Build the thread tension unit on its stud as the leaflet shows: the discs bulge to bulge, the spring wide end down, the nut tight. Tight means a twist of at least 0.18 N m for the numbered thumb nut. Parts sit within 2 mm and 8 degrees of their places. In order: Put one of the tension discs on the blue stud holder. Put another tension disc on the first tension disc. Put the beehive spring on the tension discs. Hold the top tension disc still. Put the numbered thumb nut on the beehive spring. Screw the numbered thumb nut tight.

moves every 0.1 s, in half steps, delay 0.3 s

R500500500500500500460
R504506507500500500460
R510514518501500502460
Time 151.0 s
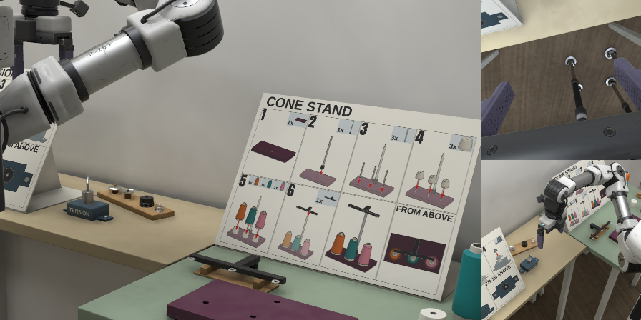C513 R409558609501600499584499446110e479521557

R520528536
R529542552502498499460
R537552564502498499460
R542556571500498500469
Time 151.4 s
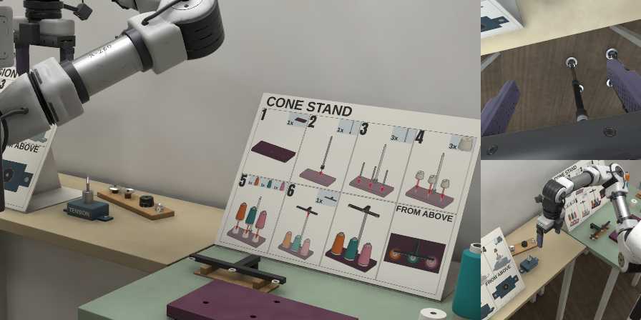C513 R411560611500600500584500446089e479522557

R543558574
R543560576
R543560576
R543560574502498499500
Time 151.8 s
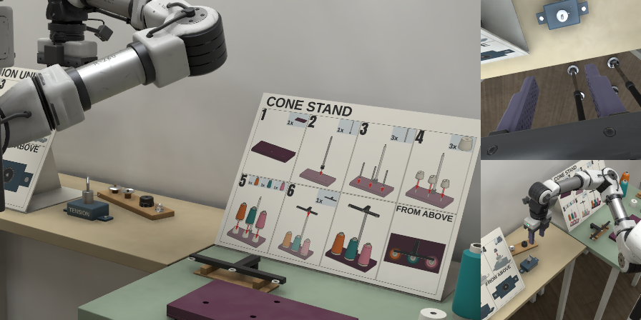C513 R419571625499600499585500448045e480529562

R543560574
R543560576
R540558571501498497500
R533558565
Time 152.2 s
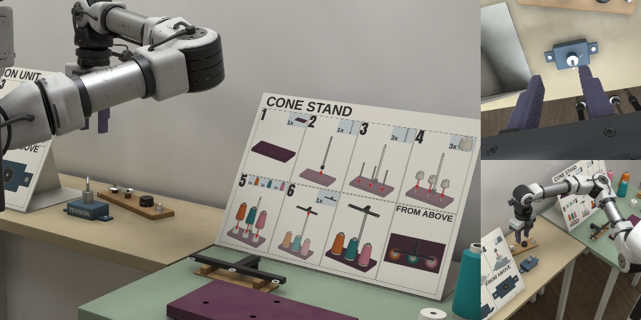C513 R428584641499600499586500448039e480537569

R523556553
R512556543
R500556532
R493558525
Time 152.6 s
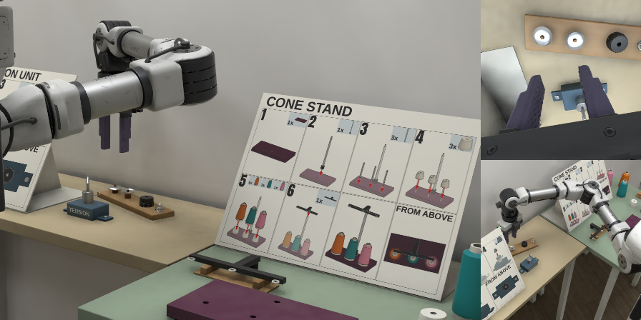C513 R436597656500600499586499449039e477545576

R491550518
R490536509
R491522505
hold
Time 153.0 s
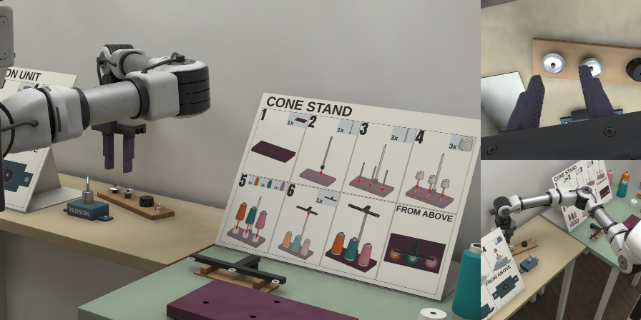C513 R436610662500600499586499449039e474551581

hold
hold
hold
R500514500
